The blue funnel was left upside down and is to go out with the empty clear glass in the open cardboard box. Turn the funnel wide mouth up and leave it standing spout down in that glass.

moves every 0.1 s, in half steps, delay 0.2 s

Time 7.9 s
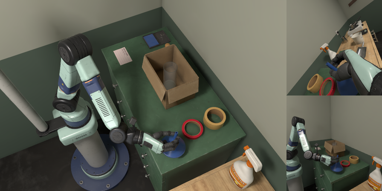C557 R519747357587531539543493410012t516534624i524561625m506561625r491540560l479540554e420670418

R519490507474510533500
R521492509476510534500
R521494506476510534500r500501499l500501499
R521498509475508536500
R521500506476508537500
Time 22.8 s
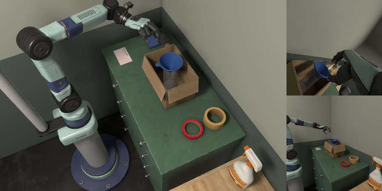C557 R498703461547579460574440469045t515517625i524577626m507577625r490540565l478540557e387664418

Rl501500501
hold
hold
Rl500499501
hold
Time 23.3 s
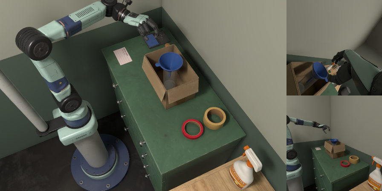C557 R497702461547578460574440469045t515517625i524577626m507577625r490540566l479540559e387664418

hold
hold
hold
hold
hold
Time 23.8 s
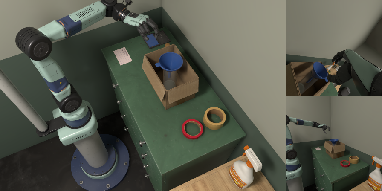C557 R497702461547578460574440469045t515517625i524577626m507577625r490540566l479539560e387664418

done
